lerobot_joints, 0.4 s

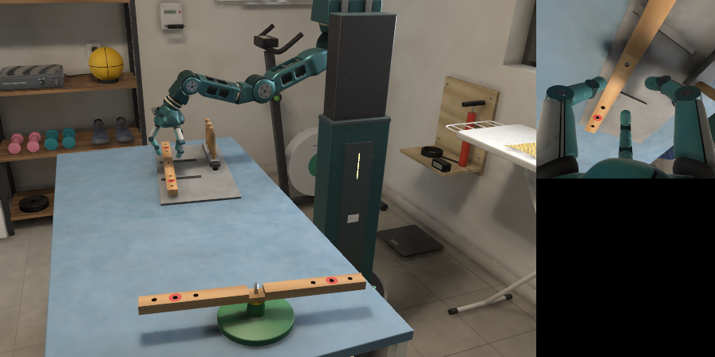R joints -101 62 46 -12 -70 -163, -18 637 95, 0 -1 -100, -11 -99 1, 66, tips 0 -41 153, 36 21 153, -36 21 152. Torso joints 632. Base. Camera -1601 847 673, 87 -31 -40, -33 -94 2
{"j1.pos": -100.6, "j2.pos": 62.3, "j3.pos": 45.5, "j4.pos": -11.7, "j5.pos": -70.1, "j6.pos": -162.8, "grip.pos": 44, "thumb_x.pos": 0.0, "thumb_y.pos": -41.3, "thumb_z.pos": 152.6, "index_x.pos": 35.5, "index_y.pos": 20.5, "index_z.pos": 152.7, "middle_x.pos": -35.6, "middle_y.pos": 20.6, "middle_z.pos": 152.2, "t1.pos": 632.0, "forward.pos": 0.0, "left.pos": 0.0, "turn_left.pos": 0.0}

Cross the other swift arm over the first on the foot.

{"j1.pos": -101.6, "j2.pos": 63.0, "j3.pos": 41.3, "j4.pos": -11.7, "j5.pos": -65.9, "j6.pos": -162.0, "grip.pos": 45, "thumb_x.pos": 0.0, "thumb_y.pos": -41.7, "thumb_z.pos": 152.6, "index_x.pos": 35.4, "index_y.pos": 20.3, "index_z.pos": 152.6, "middle_x.pos": -35.9, "middle_y.pos": 20.6, "middle_z.pos": 152.3, "t1.pos": 632.0, "forward.pos": 0.0, "left.pos": 0.0, "turn_left.pos": 0.0}
